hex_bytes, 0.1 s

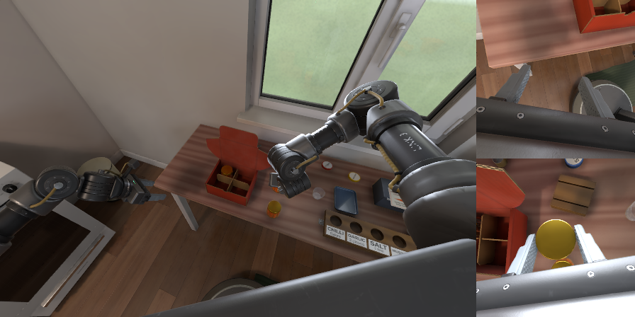R 170 610 396, 6 82 56, 99 1 -12, 55. L -314 607 352, 40 82 41, 72 0 -70, 74. Base. Camera 763, 0 77 64, 100 0 0

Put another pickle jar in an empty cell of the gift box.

82F6F48277AE81B8708CC80080080080080080053C800800800
